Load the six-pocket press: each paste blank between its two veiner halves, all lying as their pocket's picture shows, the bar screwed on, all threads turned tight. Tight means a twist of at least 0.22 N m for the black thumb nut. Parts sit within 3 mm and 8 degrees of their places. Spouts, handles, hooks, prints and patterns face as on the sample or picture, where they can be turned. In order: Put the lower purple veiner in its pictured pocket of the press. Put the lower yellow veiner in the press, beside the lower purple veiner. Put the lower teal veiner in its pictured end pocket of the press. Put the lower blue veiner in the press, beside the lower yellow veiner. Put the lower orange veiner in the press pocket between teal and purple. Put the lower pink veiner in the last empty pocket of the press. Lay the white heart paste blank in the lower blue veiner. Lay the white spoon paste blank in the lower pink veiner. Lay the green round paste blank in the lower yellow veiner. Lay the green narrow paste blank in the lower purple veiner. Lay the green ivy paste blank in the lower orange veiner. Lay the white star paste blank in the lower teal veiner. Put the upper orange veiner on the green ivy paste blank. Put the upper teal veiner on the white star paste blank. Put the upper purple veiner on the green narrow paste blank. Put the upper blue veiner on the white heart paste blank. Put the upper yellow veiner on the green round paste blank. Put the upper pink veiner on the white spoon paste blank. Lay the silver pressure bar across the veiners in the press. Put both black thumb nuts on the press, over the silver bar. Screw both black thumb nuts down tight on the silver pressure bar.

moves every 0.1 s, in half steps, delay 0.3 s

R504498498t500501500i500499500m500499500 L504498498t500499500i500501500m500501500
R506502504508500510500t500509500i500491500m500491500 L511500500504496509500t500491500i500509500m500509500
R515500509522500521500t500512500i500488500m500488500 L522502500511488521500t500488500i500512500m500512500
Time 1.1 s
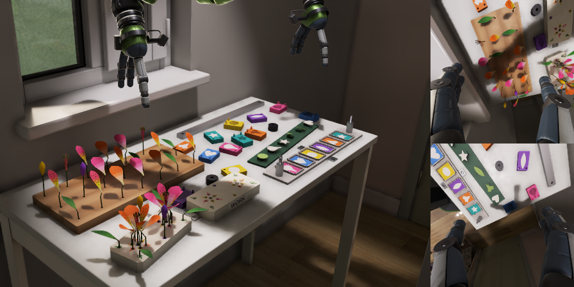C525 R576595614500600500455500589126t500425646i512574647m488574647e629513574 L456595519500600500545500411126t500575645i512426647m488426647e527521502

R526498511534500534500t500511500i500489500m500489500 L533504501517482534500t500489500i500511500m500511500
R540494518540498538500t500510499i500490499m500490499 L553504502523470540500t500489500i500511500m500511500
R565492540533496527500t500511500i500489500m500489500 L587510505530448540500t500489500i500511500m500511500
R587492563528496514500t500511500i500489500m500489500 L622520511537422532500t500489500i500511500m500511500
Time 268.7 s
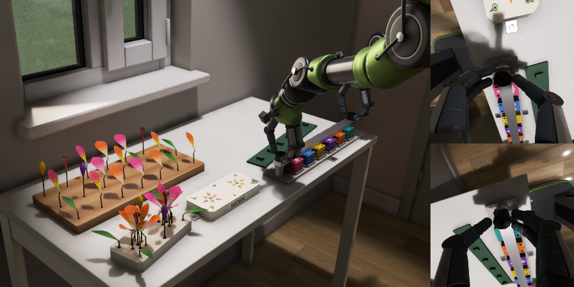C525 R610634598500600500562500422039t500471645i512527647m488526646e660539518 L546635524500600500445500583039t500530644i512474646m488473646e584540438

hold
Rm500501500 Li500499500
R502496499 L502496499
R502492499 L502494499
R501480497 L502480499
R501464497 L501464497
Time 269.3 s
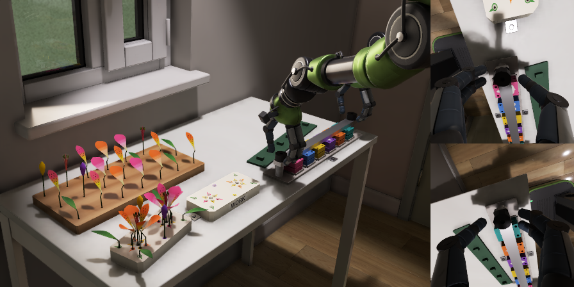C525 R610634598500600500562500422054t500464646i512535646m488535647e660539518 L546635524500600500445500583054t500537645i512465646m488465646e584540438

R501440497 L501440497
R502420499 L501422497
R502414499 L501414497
R501420497 L502420499
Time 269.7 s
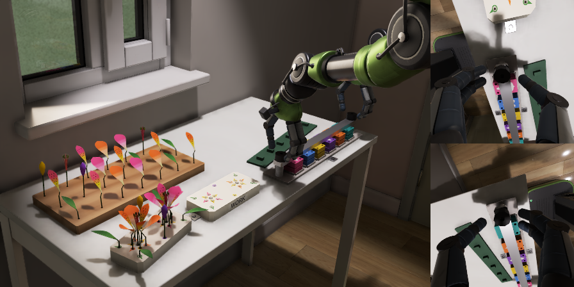C525 R610631598500600500562500422054t500464646i512535646m488535647e661539517 L546631524500600500445500583055t500537645i512465646m488465646e585539437

R501444497 L501442497
hold
R502488499
hold
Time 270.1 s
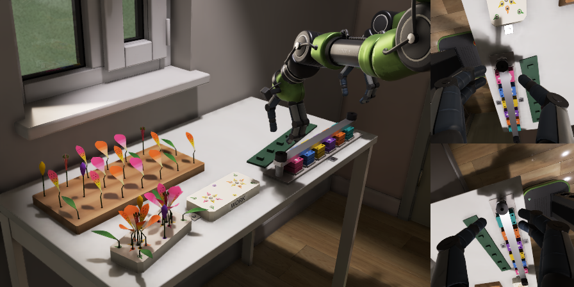C525 R610618598500600500562500422054t500464646i512535646m488535647e663538513 L546619524500600500444499583055t500537645i512465646m488465646e586539432

hold
hold
hold
hold
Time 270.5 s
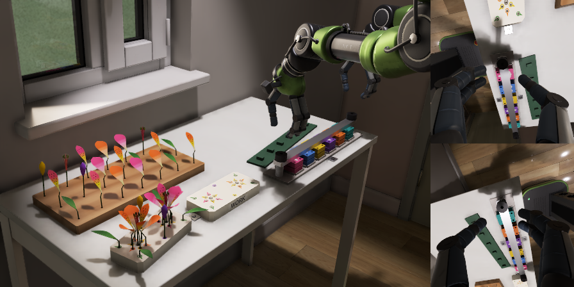C525 R610616598500600500562500422054t500464646i512535646m488535647e663538512 L546616524500600500445500583055t500537645i512465646m488465646e587539431

hold
hold
L501498502
hold
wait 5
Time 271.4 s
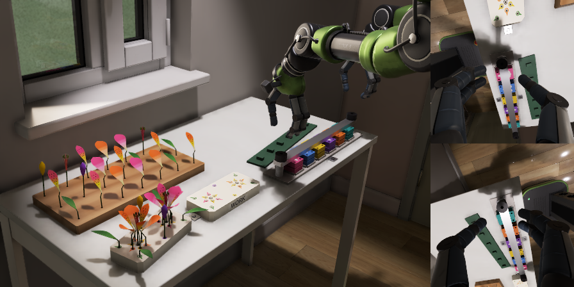C525 R610616598500600500562500422054t500464646i512535646m488535647e663538512 L546616524500600500445500583055t500537645i512465646m488465646e587539432

hold
hold
L501500497
hold
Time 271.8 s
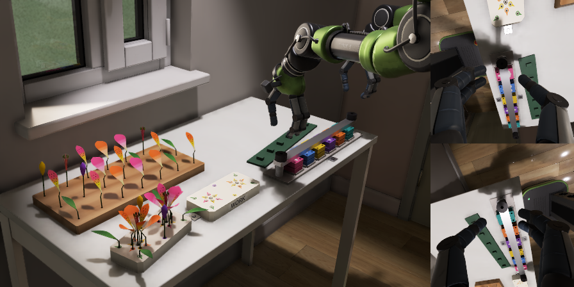C525 R610616598500600500562500422054t500464646i512535646m488535647e663538512 L546616524500600500445500583055t500537645i512465646m488465646e587539432

hold
hold
hold
hold
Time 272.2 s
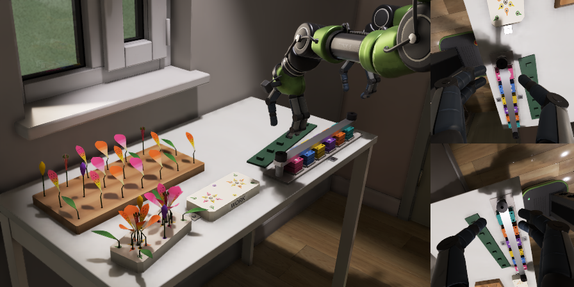C525 R610616598500600500562500422054t500464646i512535646m488535647e663538512 L546616524500600500445500583055t500537645i512465646m488465646e587539432

done
